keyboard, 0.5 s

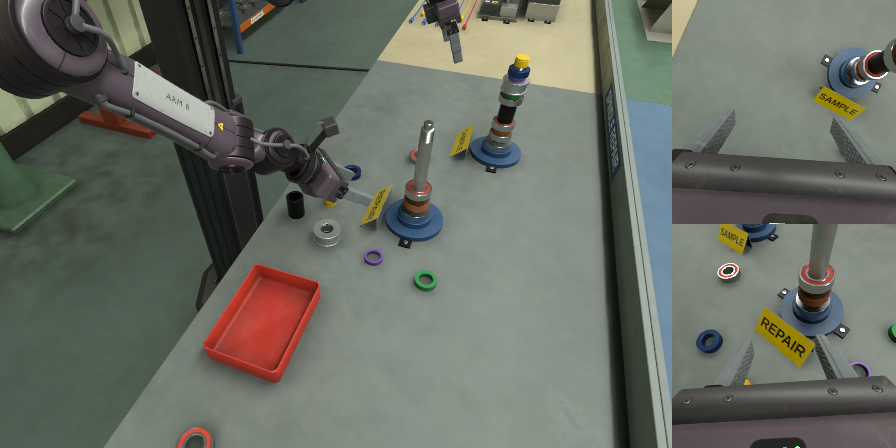R 32 563 661, 70 64 32, 41 0 -91, 70. L 274 456 1053, 34 94 1, 2 0 -100, 110. Base. Camera 1477, -1 71 70, 100 1 0

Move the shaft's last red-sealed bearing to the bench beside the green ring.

R> d95 r8 s11
